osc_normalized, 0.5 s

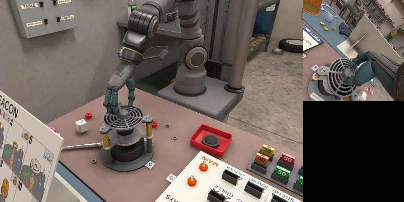R 528 71 157, 0 3 -100, 100 -2 0, 37, tips 13 14 104, 20 63 105, 6 64 105. Base. Camera 852 441 470, -65 -55 -52, -64 77 -2

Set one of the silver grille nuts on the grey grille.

[0.000, -0.002, 0.002, 0.000, 0.000, 0.000, 0.06, 0.000, -0.019, 0.003, -0.006, 0.031, 0.003, -0.003, -0.033, -0.012, 0.000, 0.000, 0.000]
